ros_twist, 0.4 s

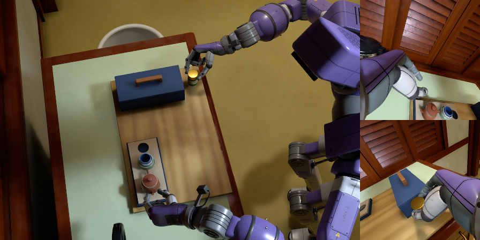R 545 -170 889, 39 68 -62, 87 -49 0, 17, tips 15 24 124, 15 68 125, 6 43 68, -10 40 61. L 620 324 1012, 39 -72 -58, -88 -48 0, 10, tips 15 -29 125, 15 -65 125, 6 -43 74, -10 -40 66. Base. Camera 482 869 2438, 5 -48 -87, -100 -8 -2

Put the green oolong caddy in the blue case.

right_twist: {linear: {x: 0.060, y: 0.109, z: 0.166}, angular: {x: 0.00, y: 0.00, z: 0.00}}
right_gripper: {position: 0.002}
right_thumb: {thumb_x: 0.000, thumb_y: 0.000, thumb_z: 0.000}
right_index: {index_x: 0.000, index_y: 0.000, index_z: 0.000}
right_middle: {middle_x: 0.000, middle_y: 0.000, middle_z: -0.006}
right_ring: {ring_x: 0.000, ring_y: 0.003, ring_z: -0.007}
left_twist: {linear: {x: 0.000, y: 0.000, z: 0.000}, angular: {x: 0.00, y: 0.00, z: 0.00}}
left_gripper: {position: 0.010}
left_thumb: {thumb_x: 0.000, thumb_y: 0.000, thumb_z: 0.000}
left_index: {index_x: 0.000, index_y: 0.000, index_z: 0.000}
left_middle: {middle_x: 0.000, middle_y: 0.000, middle_z: 0.000}
left_ring: {ring_x: 0.000, ring_y: 0.000, ring_z: 0.000}
cmd_vel: {linear: {x: 0.000, y: 0.000}, angular: {z: 0.000}}
